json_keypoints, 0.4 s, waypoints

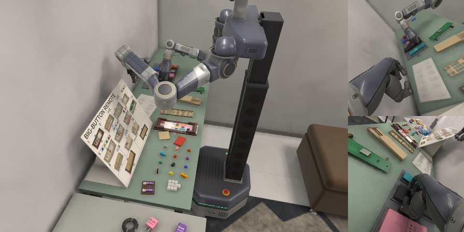R 429 -234 17, 1 4 -100, 0 100 4, 8, tips 17 31 101, 18 65 104, 6 44 70, -10 40 62, -21 40 56. L 529 106 204, 0 0 -100, -6 100 0, 8, tips 17 -31 106, 18 -63 108, 6 -43 74, -10 -41 66, -22 -39 59. Base. Camera 136 1215 915, 12 -76 -63, -98 -19 3
{"right": {"points": [427.8, -238.0, 137.2, 429.0, -247.6, 16.8, 429.2, -219.6, 17.8], "thumb": [16.5, 31.2, 101.4], "index": [18.1, 65.0, 103.5], "middle": [6.4, 43.6, 70.3], "ring": [-9.9, 40.4, 62.2], "little": [-21.4, 39.6, 56.1]}, "left": {"points": [528.8, 105.7, 324.1, 528.1, 119.7, 204.1, 529.7, 92.2, 204.1], "thumb": [17.3, -30.7, 106.0], "index": [17.7, -63.4, 107.6], "middle": [6.5, -43.1, 73.7], "ring": [-9.6, -40.7, 66.1], "little": [-21.7, -38.7, 59.3]}, "base": [0.0, 0.0, 0.000]}

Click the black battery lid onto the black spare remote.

{"right": {"points": [428.8, -237.4, 122.8, 428.7, -248.4, 2.4, 428.8, -219.2, 3.3], "thumb": [17.0, 29.4, 105.2], "index": [17.7, 63.1, 106.4], "middle": [6.4, 43.6, 66.4], "ring": [-9.8, 41.4, 59.3], "little": [-20.9, 40.4, 54.1]}, "left": {"points": [530.2, 104.9, 324.3, 529.4, 119.0, 204.4, 531.1, 91.5, 204.3], "thumb": [17.3, -30.6, 106.0], "index": [17.6, -63.4, 106.9], "middle": [6.5, -43.2, 73.0], "ring": [-10.5, -40.7, 65.5], "little": [-21.5, -38.7, 59.2]}, "base": [0.1, 0.1, 0.001]}
